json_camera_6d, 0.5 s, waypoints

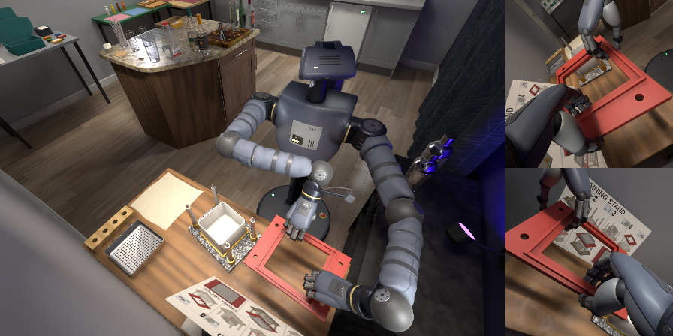R 166 218 768, 6 68 73, -58 62 -53, 20, tips 15 30 124, 21 65 125, 4 65 125, -13 65 122, -27 62 109. L 208 347 654, 5 63 78, 81 43 -39, 55, tips 16 -12 124, 21 -81 125, 4 -81 125, -12 -82 121, -27 -77 109. Base. Camera 950, -2 -66 -75
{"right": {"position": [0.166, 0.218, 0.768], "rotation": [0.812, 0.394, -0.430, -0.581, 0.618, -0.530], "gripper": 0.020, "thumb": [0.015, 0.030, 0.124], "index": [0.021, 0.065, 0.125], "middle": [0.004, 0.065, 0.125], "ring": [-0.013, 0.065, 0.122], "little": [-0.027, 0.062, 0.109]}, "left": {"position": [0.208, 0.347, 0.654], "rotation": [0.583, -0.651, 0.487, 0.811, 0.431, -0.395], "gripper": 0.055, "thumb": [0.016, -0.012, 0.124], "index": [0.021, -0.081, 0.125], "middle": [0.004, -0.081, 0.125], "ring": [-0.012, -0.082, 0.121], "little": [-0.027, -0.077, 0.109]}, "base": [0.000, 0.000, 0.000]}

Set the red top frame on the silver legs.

{"right": {"position": [0.081, 0.161, 0.801], "rotation": [0.779, 0.432, -0.454, -0.625, 0.592, -0.509], "gripper": 0.005, "thumb": [0.017, 0.053, 0.116], "index": [0.021, 0.055, 0.122], "middle": [0.005, 0.056, 0.122], "ring": [-0.012, 0.061, 0.121], "little": [-0.027, 0.062, 0.109]}, "left": {"position": [0.113, 0.291, 0.686], "rotation": [0.618, -0.626, 0.476, 0.785, 0.462, -0.412], "gripper": 0.040, "thumb": [0.016, -0.037, 0.120], "index": [0.021, -0.067, 0.123], "middle": [0.004, -0.072, 0.124], "ring": [-0.012, -0.078, 0.122], "little": [-0.027, -0.077, 0.109]}, "base": [0.000, 0.000, 0.000]}
